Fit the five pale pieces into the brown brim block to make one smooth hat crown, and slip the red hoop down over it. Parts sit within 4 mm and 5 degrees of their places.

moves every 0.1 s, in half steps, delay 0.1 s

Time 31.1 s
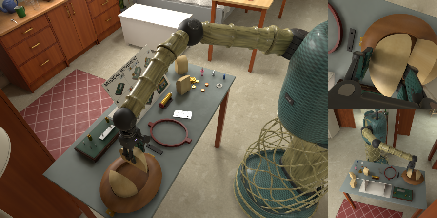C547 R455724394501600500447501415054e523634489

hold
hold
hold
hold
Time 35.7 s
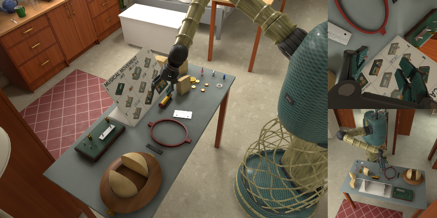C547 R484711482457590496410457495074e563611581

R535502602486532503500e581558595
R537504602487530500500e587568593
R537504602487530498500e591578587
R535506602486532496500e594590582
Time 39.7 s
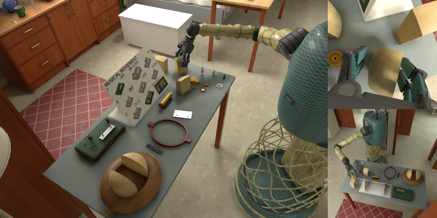C547 R514740582463591484459500591073e649716618

hold
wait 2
R501496497
R501480497
R500458494e489490504
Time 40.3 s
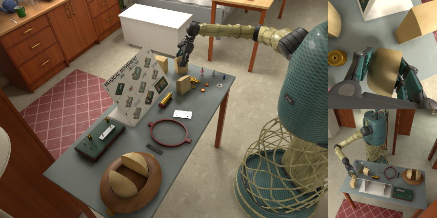C547 R514740583463591483459500591052e649716618

R494434477500498500500e474476509
R489418455500496500500e458460514
R482414434502494499500e445444519
R479418420502492499500e443416524
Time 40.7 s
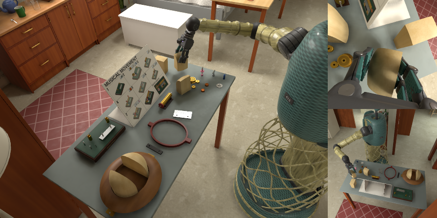C547 R513728578463591483458500591052e644711620

R477426408502490499500e441392526
R475434403500490500500
R473446397500490500500
R471454391500490500500
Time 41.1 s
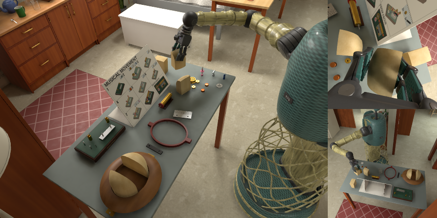C547 R508713561465592482452499588052e631690625

R471462390500490500500
R469468392498492501500
R470474394498492501500
R471478396498490501500
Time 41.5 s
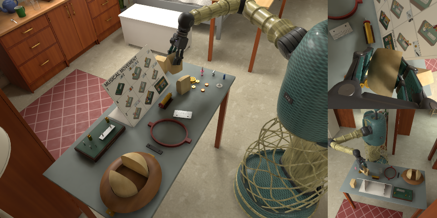C547 R502705538467592480447499584052e614664624

R468482393498490501500
R468486395498492501500
R469488397498492501500
R469486397498490501500
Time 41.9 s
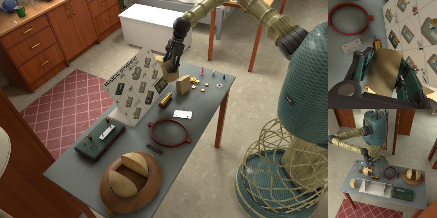C547 R496701514469592478441499581052e597639615

R469484390500490500500
R469486386500490500500e416432421
R470488388499492503500e423446423
R469488390499492503500e426454420
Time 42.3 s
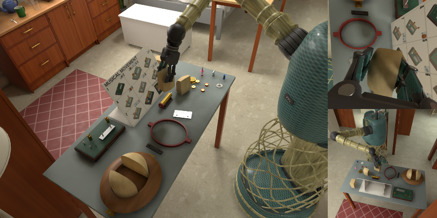C547 R491699495471593476436500577052e579621599

R469486390498490501500
R468486388498490501500
R468486388498492501500e438454405
R469488390499492503500e442462404
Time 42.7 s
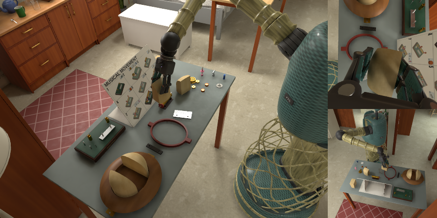C547 R483697468472593474431500572052e563611580

R469488392499492503500e446476409
R469488392498492501500e446486411
R467488391498490501500e448492410
R469490390498490501500e452496409
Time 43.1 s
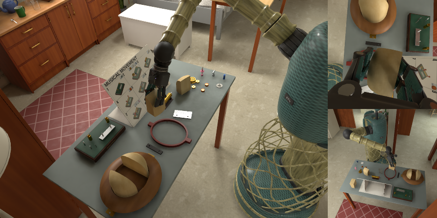C547 R477695445474592472427500568052e551604560

R469490390499492503500e454502408
R469490390499492503500
R469492390499492503500
R469494390499490503500e462514407
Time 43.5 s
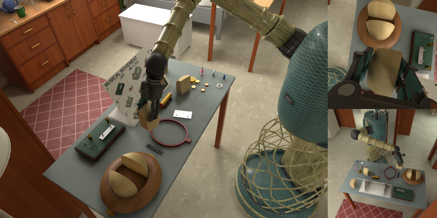C547 R471693422476592470423500563052e541604539

R469498390498490501500e462524407
R466502389496492501500e465528404
R467506391497492503500e470530405
R468512395499492503500e471534404
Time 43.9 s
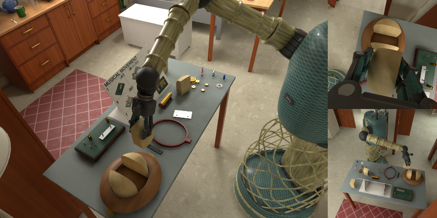C547 R464693398478592468418501558052e533608518

R470520398499492503500e475538407
R473528408497492503500e479540414
R479526433497494503500e485534437
R487520456499496503500
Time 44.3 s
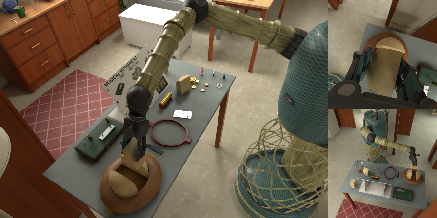C547 R459698377479592466415500553052e528616498

R494508481
R498504494
hold
hold
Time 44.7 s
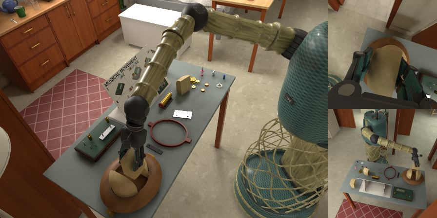C547 R457701370479592466414500551052e527619492

hold
hold
R499496504
hold
hold
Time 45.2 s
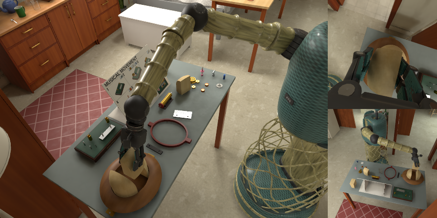C547 R457701371479591466414499551052e527619492

hold
hold
R500512500
R499524498
R499530498
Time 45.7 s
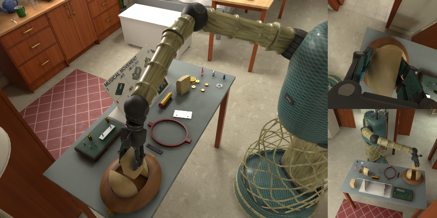C547 R457701371479592466414499551052e527620492

R499528498
R502538499e492524501
R502552499
R501564497
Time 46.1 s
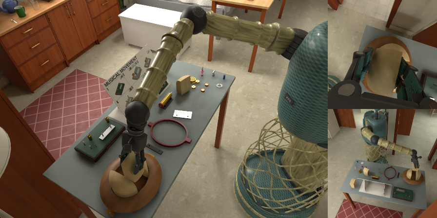C547 R457709371479592466414499551052e526623492

R499566498
R502564499
R502556499e490534497
R500544500e491532499
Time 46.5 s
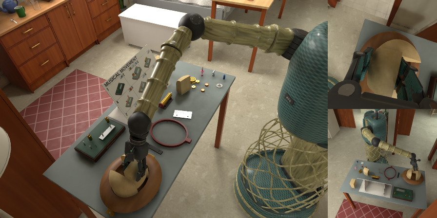C547 R457723371479592466414500551052e524629490

R500532500e495520498
R502522499e498508494
R502520499e499508496
R500512500e497508499
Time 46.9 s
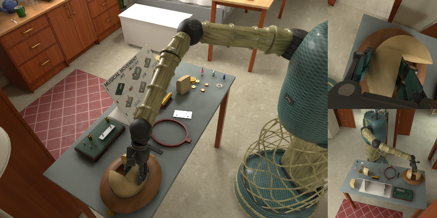C547 R457731371479591465414500551052e523634489

Re498506501
R501500502
hold
R501500502500500500514
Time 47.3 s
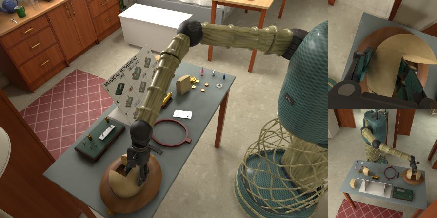C547 R457733371479591465414500551053e522636489

hold
R500500500
hold
R502496499
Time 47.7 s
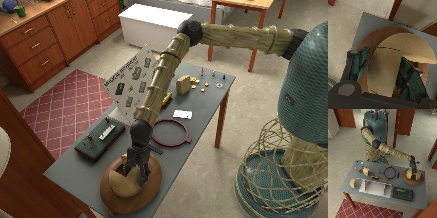C547 R457733371479591465414500551067e522636489

R504482505
R506464513
R513436521
R520418527
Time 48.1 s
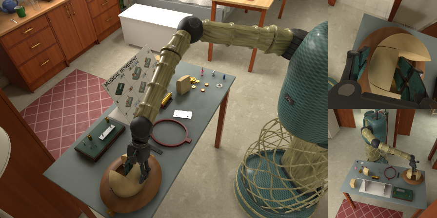C547 R457729372479591465414500551067e523633491

R522410541
R528420558501500502500e521440567
R532450580503502503500e523446581
R537482595504504505500e527452584
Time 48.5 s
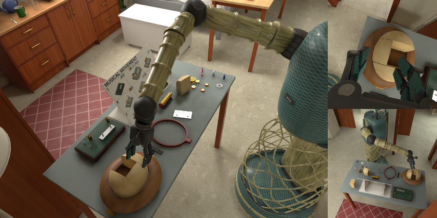C547 R463710383477591466414498551067e527619502

R537500602504506505500e530454583
R537506603504506507503e533456578
R537508603507508508500e536456574
R538508605507508508500
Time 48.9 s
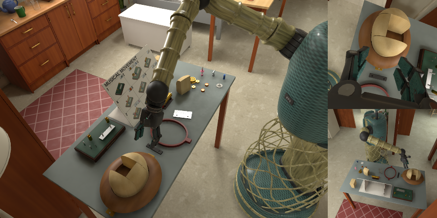C547 R471710405471591469417492555070e533609519

R538508605507510508500
R539506607510510509504e544458561
R538506605510510509500e542466562
R536506606509510508500e543472564
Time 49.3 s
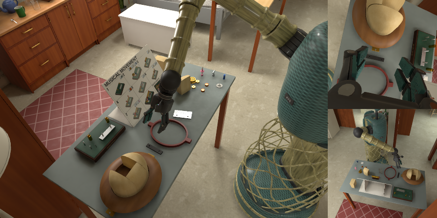C547 R479711427463590476422483560074e542599534

R537506603509510508500e544478565
R537506603507510508503e545486569
R539506603506510506500e544492574
R537506603505510502500e545498577
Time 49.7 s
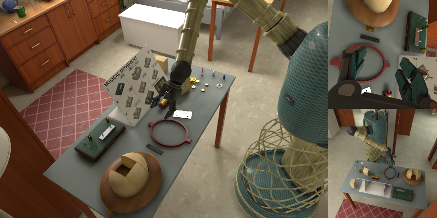C547 R486712449456588483427476564077e552595549

R538506605504510501500e551504582
R538506605504510501500e556508584
R537506603504508499500e559516586
R537508603503508497500e562522589
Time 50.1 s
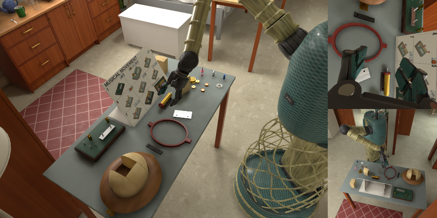C547 R495713472453588488432473568077e563596567

R539510603502508495500e570528592
R540510605500508494500
R538512605496506493500
R537514602496506493500
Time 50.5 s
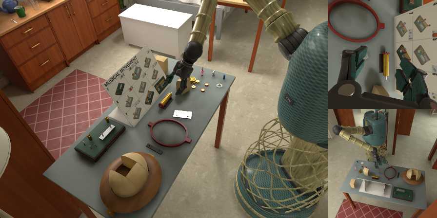C547 R503715494456589489434476572077e578602587

R536516593496506493500e588568590
R532516582493504492500e585576583
R525514566493504492500e571568565
R514508542
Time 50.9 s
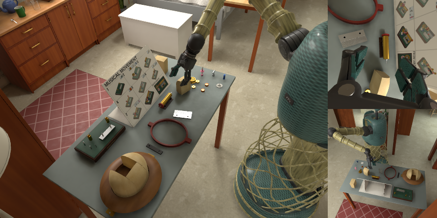C547 R510718513460590485436484575077e597617608

R507504521
R503502509501502497500
R507502508499502498500
R505502509e511508507
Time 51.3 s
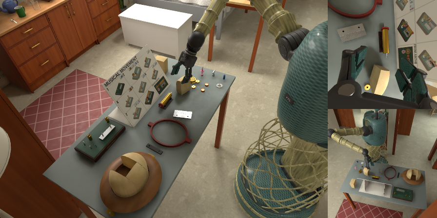C547 R511719517461591485436486576077e604623613

R504502511499500498500e508488499
R503502509499500498500e508472493
R504500507e508470491
R506502506499500498500e502454482
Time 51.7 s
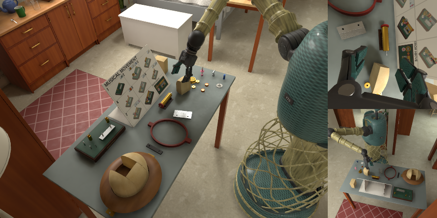C547 R512720520462591484436487576077e606622613

R506504506497498497500e493408456
R506508506e484374429
R507502508499500498500e480362410
R506496511500502500500e480368399
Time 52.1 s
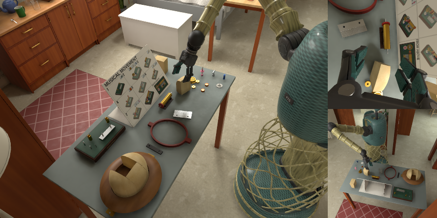C547 R513722522463591482436489576077e605604605

R505494513498502501500e487404420
R505498513e497456461
R503502514e502486489
R504504511499500498500e503494497
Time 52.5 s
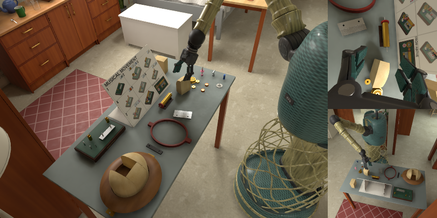C547 R514721524463591482437489577077e603584589

R506502511497500497500e506494498
R511504526494502496500e515492501
R519510544494502494500e519484494
R522512552492500494500e513470476
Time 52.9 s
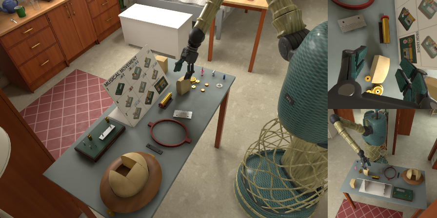C547 R516722529465591479437493577077e605583589

R518510547492500494500e504466469
R515506537494502496500e504478480
R512504521497502497500e503488490
R506502511e498496494
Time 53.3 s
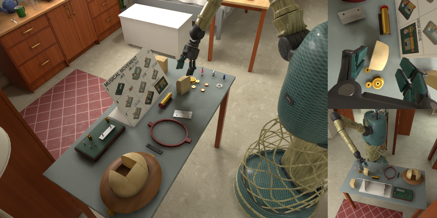C547 R519724539468591475438499578077e607577585

Re497498497
hold
hold
R498508494
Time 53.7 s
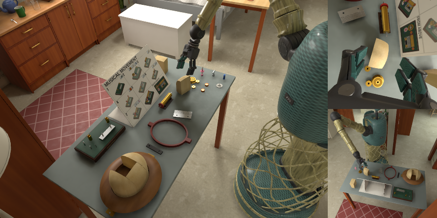C547 R520724539468591475438500578077e607577584

R496520489
R490534482
R485544482
R483550482
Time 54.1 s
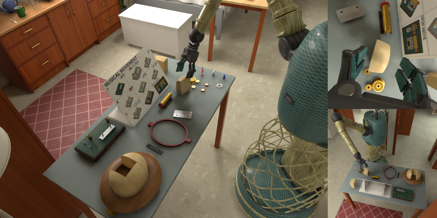C547 R518730537468591475438500578077e601577581

R484550484
R487540486
R490530491
R496514493
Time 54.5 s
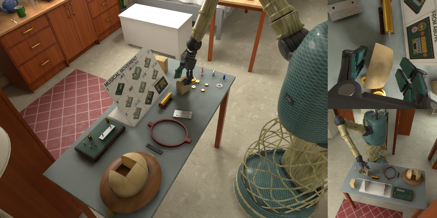C547 R515740534468591475438500578077e587581576

R499504496
hold
hold
R500498500500500500463
hold
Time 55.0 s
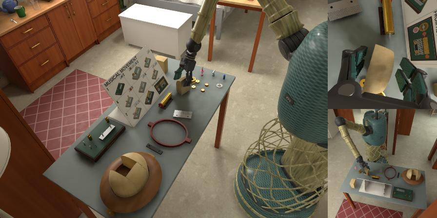C547 R514741533468591475438500578077e584582575

hold
R502500499
R502500499
R500484500
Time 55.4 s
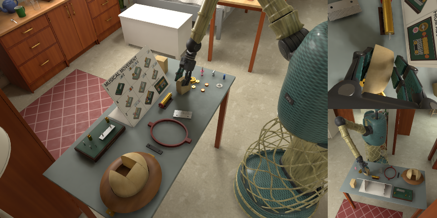C547 R514741533468591475438500578053e584582575

R499466498
R492442482
R482426460500498500500
R468422437500496500500
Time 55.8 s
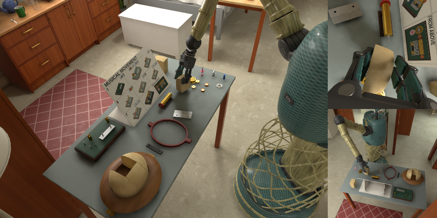C547 R514734532468591475438500578053e589579575

R459430423500494500500
R454442416500492500500
R453448412500492500500
R452454409500494500500
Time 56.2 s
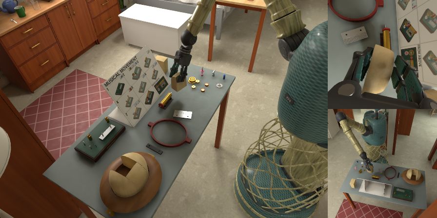C547 R506720517469592474435500576053e590572568

R451458407498494501500
R451462405498492501500
R449464406498492501500
R448466404500492500500
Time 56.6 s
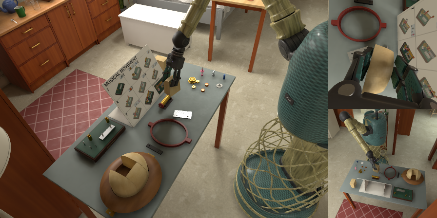C547 R495711498471592473431500572053e582570557

R450468403501494502500
R450468403499494503500
R451468405498494501500e459514459
R449470407498492501500
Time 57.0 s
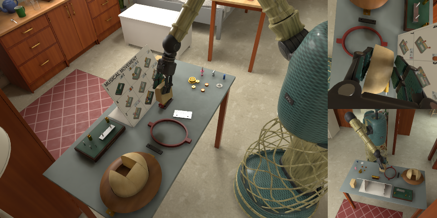C547 R484704477472592472428499569053e573570544

R449472407498492501500
R450470403498494501500
R450470403499494503500
R449472407499494503500
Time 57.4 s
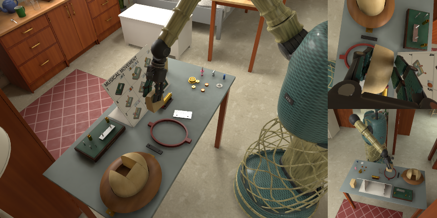C547 R473698457475592470424500565053e564573534

R449474407500494500500
R449476406500492500500
R447482402499492503500
R448490404499494503500
